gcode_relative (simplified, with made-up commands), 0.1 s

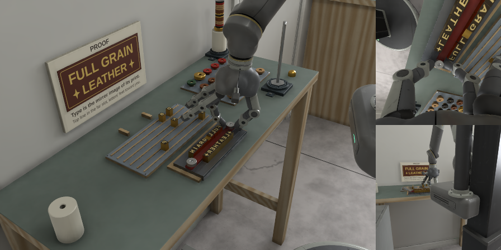R 458 -27 42, 8 -4 -100, 100 5 8, 22, tips 0 -21 176, 30 125 157, 0 24 178, -30 125 156. Base. Camera 333 833 631, 23 -79 -57, -97 -26 -3

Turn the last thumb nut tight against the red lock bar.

G91 G1 X0.0 Y0.0 Z0.0 A0.0 B0.0 C0.0 S3.2
M100 (thumb) 0.0 8.4 -3.8
M100 (index) 0.0 -3.5 2.9
M100 (middle) 0.0 -13.2 -6.5
M100 (ring) 0.0 -3.1 2.6
